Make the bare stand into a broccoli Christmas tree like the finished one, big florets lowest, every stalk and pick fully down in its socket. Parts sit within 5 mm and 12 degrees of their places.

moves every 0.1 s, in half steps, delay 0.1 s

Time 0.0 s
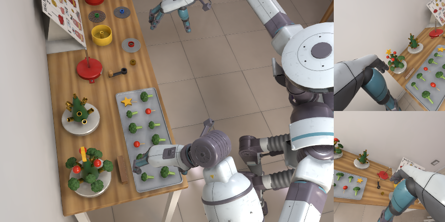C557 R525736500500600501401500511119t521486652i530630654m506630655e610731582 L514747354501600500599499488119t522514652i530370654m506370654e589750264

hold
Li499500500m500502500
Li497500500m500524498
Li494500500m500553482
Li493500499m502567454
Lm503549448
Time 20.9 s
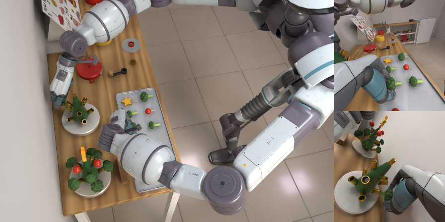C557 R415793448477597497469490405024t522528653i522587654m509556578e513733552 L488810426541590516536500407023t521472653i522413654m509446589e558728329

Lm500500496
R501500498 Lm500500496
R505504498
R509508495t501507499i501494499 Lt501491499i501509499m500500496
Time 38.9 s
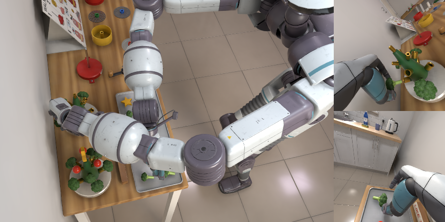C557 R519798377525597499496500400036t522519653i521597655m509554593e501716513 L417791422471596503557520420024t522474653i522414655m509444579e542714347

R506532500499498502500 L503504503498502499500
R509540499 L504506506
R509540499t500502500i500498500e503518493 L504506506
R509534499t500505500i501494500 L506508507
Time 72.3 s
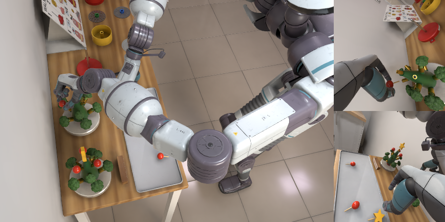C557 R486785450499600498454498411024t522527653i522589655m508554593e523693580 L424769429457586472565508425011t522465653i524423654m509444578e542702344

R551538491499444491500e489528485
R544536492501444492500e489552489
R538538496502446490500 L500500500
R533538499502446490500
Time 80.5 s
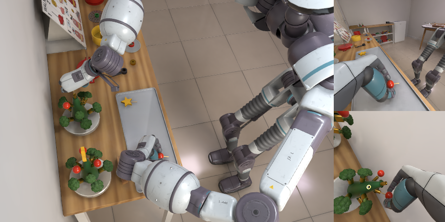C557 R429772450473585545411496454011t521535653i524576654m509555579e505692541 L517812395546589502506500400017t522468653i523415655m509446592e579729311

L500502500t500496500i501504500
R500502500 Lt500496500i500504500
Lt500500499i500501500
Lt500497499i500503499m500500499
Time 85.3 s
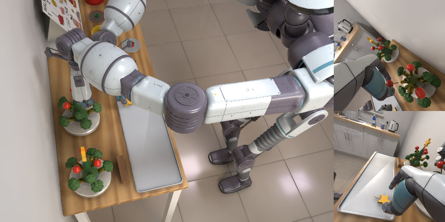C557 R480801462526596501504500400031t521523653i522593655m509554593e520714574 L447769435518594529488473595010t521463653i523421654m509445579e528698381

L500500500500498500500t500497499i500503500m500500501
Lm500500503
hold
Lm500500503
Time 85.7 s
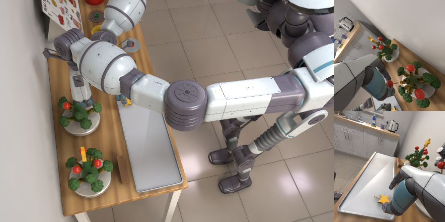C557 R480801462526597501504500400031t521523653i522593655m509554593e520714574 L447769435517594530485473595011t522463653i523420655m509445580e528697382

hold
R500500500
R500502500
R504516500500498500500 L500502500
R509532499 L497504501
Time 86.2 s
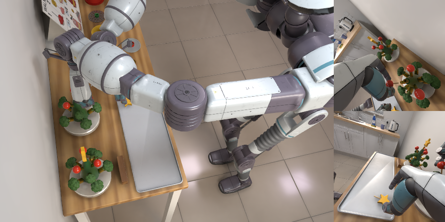C557 R480801462526597501504500400031t521523653i522593655m509554593e520714574 L447769435517594530486473595011t521463653i523420655m509445583e528697382

R511542500 L496506500e500496506
R510540502t500504500i500498500 L495508502
R508532501t500507500i500495500 L493508501
R508526501t500507500i501495500 L493512501
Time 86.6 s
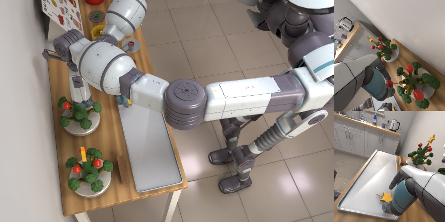C557 R482809462526596502505500400028t521524653i522592655m509554593e521719574 L446770435517594530485473595011t521463653i523420655m509445583e527698383

R504518500t500505500i501495500 L493510501
R502510501t500505500i501495500 L494510504
R502506501t500504500i500495500 L495508502
Rt500505500i500495500
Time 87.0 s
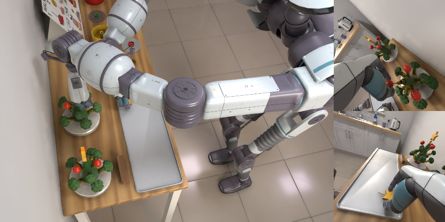C557 R483812462526597502505500400020t522530654i523586655m509554593e521720573 L445772435518594530486473595011t521463653i523420655m509445583e527699385

Rt500506500i500495500 L498502499
Ri501495500
Rt500506499i501495500
Rt500507499i501495500
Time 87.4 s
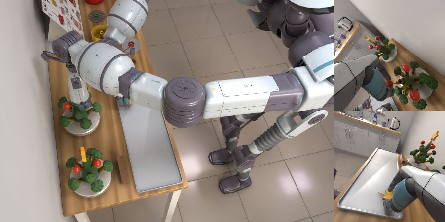C557 R483812462526597502505501400013t522534654i523580655m509554593e521720573 L444773436517594530486473595011t521463653i523420655m509445583e527699385

Rt500504499i500498500
Rt500507498i500495498m500500498
Rt500510497i501492497m500499496
Rt500511497i501491497
Rm500500496
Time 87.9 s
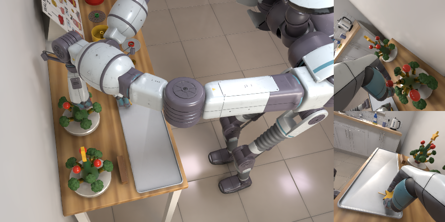C557 R483812462526597502505501400011t522535653i523578655m509554591e521720573 L444773435517594530486473595011t521463653i523420655m509445583e527699385

Rm500500496
Rm500500496 L498500499
Rm500500496
L498500499
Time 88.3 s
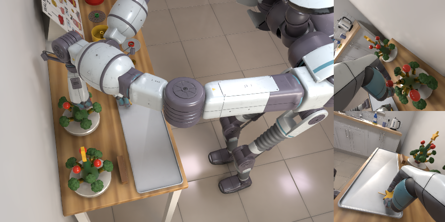C557 R483812462526597502505501400009t522536653i523578654m509554586e521720573 L444773435517594530486473595011t521463653i523420655m509445583e527699385

Rm500500496
hold
hold
Rm500501498 L496508500
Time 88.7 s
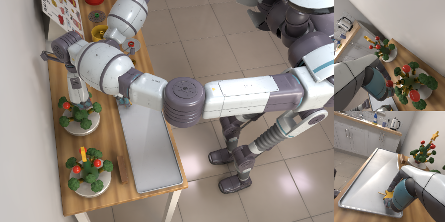C557 R483812462526597502505501400009t522537653i523578654m509554581e521720573 L444773435517594530486473595011t521463653i523420655m509445583e527699385

L490512502t500497500m500500501
L492512503t500499500i500501500
Rm500501499 L495508502t501500500i500499500m500500499
Lt500501500m500500499
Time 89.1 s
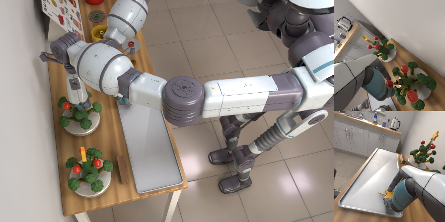C557 R483812462526597502505500400010t522537653i523578654m509555579e521720573 L443774436517594530485473595012t521464653i523419655m509445583e526700387

Li500499500
Lt500501500i500499500
L498500499500502500500t500503500i499497500
L500494500500508500500t500506500i499494500m500500503
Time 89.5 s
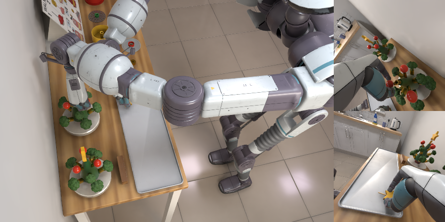C557 R483812462526597502505500400010t522537653i523578654m509555579e521720573 L443775436517594530486473595014t521465653i523418655m509445582e526700387

R500502500 L503488499497514501500m500502505
R500492500498498504500 L508480497494522504500t500503500i500497500m500501505
R498478499498498510500 L516476493494530504500m500502505
R492460499499500519500t501506499i501494499 L524474490493536506500m499501504e511462453
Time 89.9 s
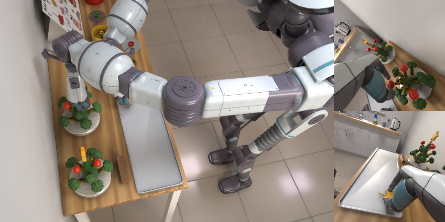C557 R483812462525597502506500400010t521537653i523578654m509555579e521720574 L443773435519595526495474597021t521471653i522412655m509446587e527698385

R486446496498500525500t501503500i501496499m500500501e510460524 L532474485492542508500m499500503e513458443
R478436491497498533500m500500503e510454524 L543474481494546508500m500499502e522458427
R469428487497496540500e509454521 L549478475494548508500i500501500m500499502
R458422481495496543500i500497499m500499503e507454516 L554484468494550510500i500501499m500499502
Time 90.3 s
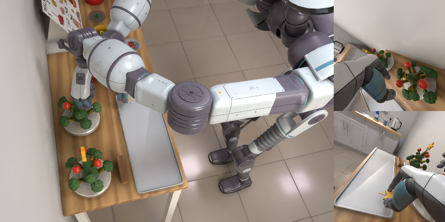C557 R479802461508600500506500400011t522535653i524578655m509555580e523713578 L450767432520597515525480595021t521471653i523412655m508447591e530690373

R450418475495498550500e507460514 L558486465495552511500
R441416469493498553500e505462509 L558484464497552512500
R443422466493496553500t500505499i500496499m500500501e498466499 L564488461498552510500
R442428463493496553500t501506499i501495499e498478499 L564490460498552510500
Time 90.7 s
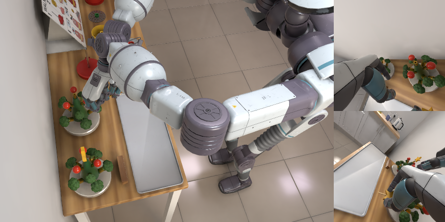C557 R467785456473596496509498400011t522536653i523579654m509554583e524704581 L461764425515599504560487579021t521471653i523413654m509446593e538683354

R441430460492496555500t501507499i501494499m500501499 L561488458500550511500
R441434460492496555500t501508498i501493498m500501497 L557486461502548512500
R445446464493498553500i501491498 L555490462502546510500
R448452468492498551500t501509498i501490498m500500497 L548492468503540508500e567498422
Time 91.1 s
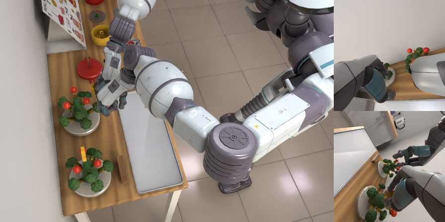C557 R453770448440579490513497401010t522536653i524579655m509555582e523701580 L474761416507600499585494552021t521471653i523413654m509446593e552679334

R452460474492498546500i501491498m500500498 L537494474504534506500e558500438
R456470480492498544500 L527498483502526505500e546504452
R461476484491498542500 L516498487503520503500e537504463
R468488489492498540500 L509504493
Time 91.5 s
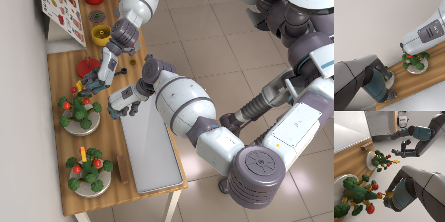C557 R443759441417554485516496401010t522536653i523578655m509555579e523712579 L482760411501600499596499529021t521471653i523413654m509446593e564679320

R475494492493498538500 L502500496502504501500
R484506496494498530500
R492510499495500522500
R495508502496500514500
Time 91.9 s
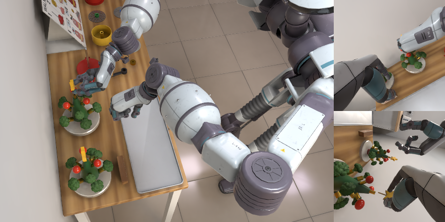C557 R437756439407532481519495402010t522536653i523578655m509555579e526727578 L484760410500600500597500524021t521471653i523413654m509446593e567680318

hold
R499502502
hold
hold
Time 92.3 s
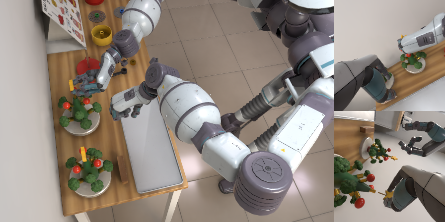C557 R436756439405526480519495402010t522536653i523578655m509555579e528733578 L484760410500600500597499524021t521471653i523413654m509446593e567680318

hold
hold
hold
R500504500502500501500
R501506503504500500500
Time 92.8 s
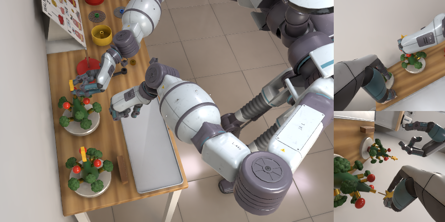C557 R436757439405525480519495402010t522536653i523578655m509555579e528733578 L484760410501600500597499524021t521471653i523413654m509446593e567680318

R501508503
R500508500
R501514498
R500512500
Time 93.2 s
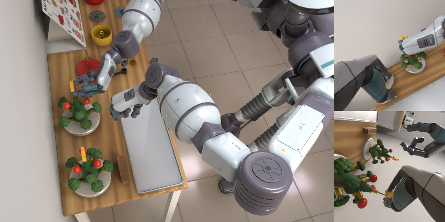C557 R437759439405526481519497402010t522536653i523578655m509555579e528733578 L484760410501600500597499524021t521471653i523413654m509446593e567680318

R500514500
R500512500t501506498i501494498
R500508500t500503499i500497499m500500501
Rm500500503
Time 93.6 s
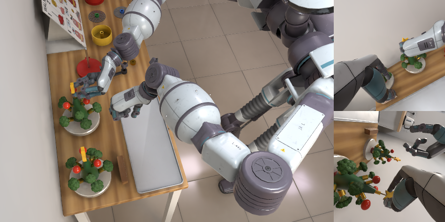C557 R437761439405526481519497402011t522536653i523578655m509555579e528735578 L484760410501600500597499524021t521471653i523413654m509446593e567680318

R500500500
Rm500499503
hold
hold
R500508500
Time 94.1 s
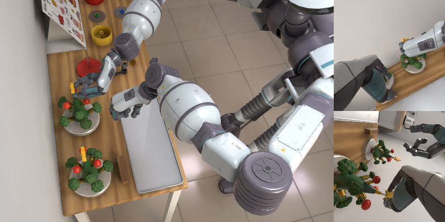C557 R437761439405526481519497402011t522536653i523578655m509554583e528735578 L484760410501600500597499524021t521471653i523413654m509446593e567680318

R500516500i500497499m500500501
R500516500t500501500i500499500
R500508500t500499500i500501500m500500499
Rm500500499
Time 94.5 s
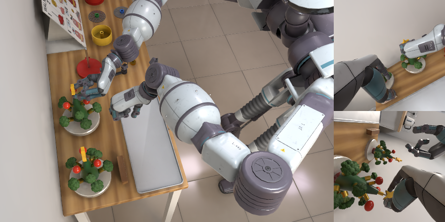C557 R436764439405526481519497402011t522535653i523579655m509554583e529737577 L484760410501600500597499524021t521471653i523413654m509446593e567680318

Rt500499500i500501500
R500502500t500499500i500501500
R500502500501502498500t500497500i499503500
R506498500503502493500t500493500i499507500m500500503
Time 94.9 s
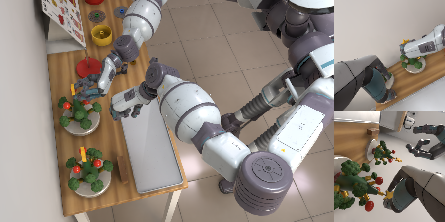C557 R437764439405526481519497402014t521534653i523581655m509554582e529737577 L484760410501600500597499524021t521471653i523413654m509446593e567680318

R513492501504504486500t500492500i499509500m500498504
R520490504504504476500m500498505
R527494509505506467500m499501507
R531492519507508462500m499502506e483408510
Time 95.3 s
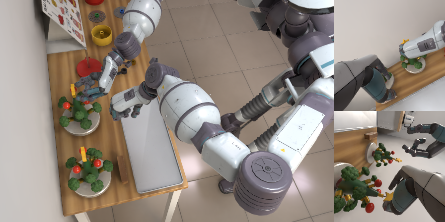C557 R440764440409538484516497401025t521526653i522590655m509552587e526730578 L484760410501600500597499524021t521471653i523413654m509446593e567680318

R534496527507508457500e488408512
R537494537506510455500e496408516
R539492547505510450500m500500501e505416519
R540486555505510446500e511418522
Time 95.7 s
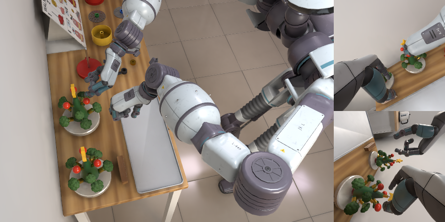C557 R448764447423564492509498400027t521526653i522590655m508554592e524713581 L484760410501600500597499524021t521471653i523413654m509446593e567680318

R539484564504510443500
R538484570502512442500
R536480569502512442500
R534482568501510444500
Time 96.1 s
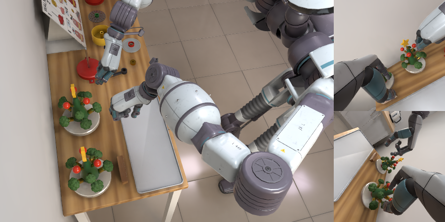C557 R459762462457590500499499400027t521525653i522590655m508554592e530698588 L484760410500600500597499524021t521471653i523413654m509446593e567680318

R530484562499510445500
R526490552498510452500e514494514
R520494541500508459500e506496507
R513500527500506468500e500500500
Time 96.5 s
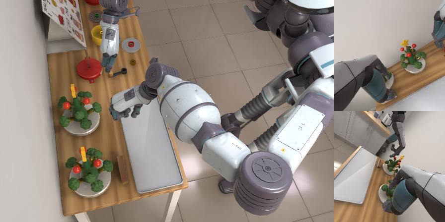C557 R465759472486599500493500400027t521525653i522590655m508554592e532697591 L484760410500600500597499524021t521471653i523413654m509446593e567680318

R508504518499504476500e497506497
R503500508
R503506503500502496500
hold
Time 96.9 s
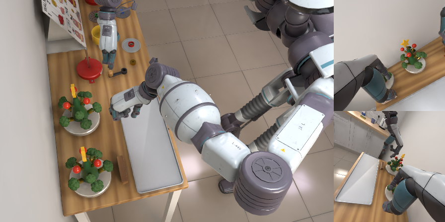C557 R468760476500600500491500400027t521525653i522590655m508554592e533697591 L484760410501600500597499524021t521471653i523413654m509446593e567680318

hold
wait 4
R497500501
hold
R500500500
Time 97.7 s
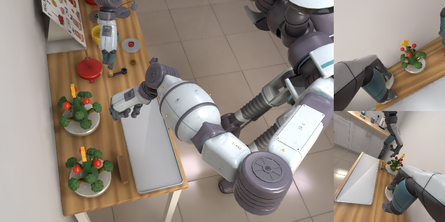C557 R467760476500600500490500400027t521525653i522590655m508554592e533697591 L484760410501600500597499524021t521471653i523413654m509446593e567680318

hold
hold
hold
hold
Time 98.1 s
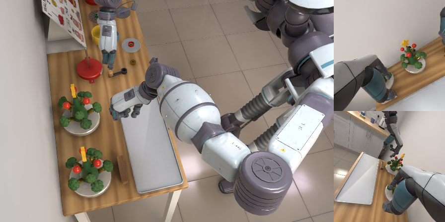C557 R467760476500600500490500400027t521525653i522590655m508554592e533697591 L484760410501600500597499524021t521471653i523413654m509446593e567680318

hold
hold
hold
hold
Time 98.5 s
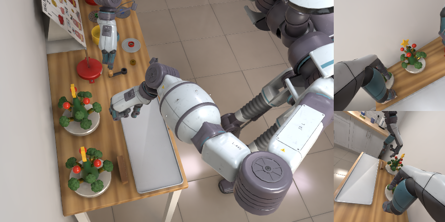C557 R467760476500600500490500400027t521525653i522590655m508554592e533697591 L484760410501600500597499524021t521471653i523413654m509446593e567680318

done
